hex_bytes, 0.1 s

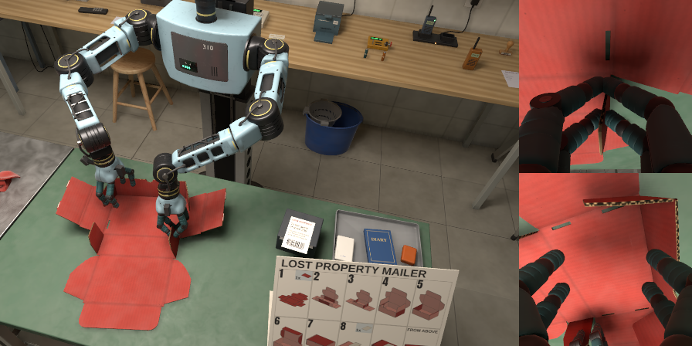R -389 963 781, 10 99 -4, 34 1 94, 75, tips 19 -46 131, 19 46 131, -19 46 131, -19 -46 131. L -209 1014 681, 5 96 -26, 100 -7 -4, 0, tips 19 3 130, 19 -7 131, -19 -7 131, -19 5 129. Base. Camera 1882, 3 74 67, 100 -5 0

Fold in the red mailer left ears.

80C8008F67FD83C807552800800800800800800800800800800800800800800800800800800FFF800800800800800800800800800800800800800800800
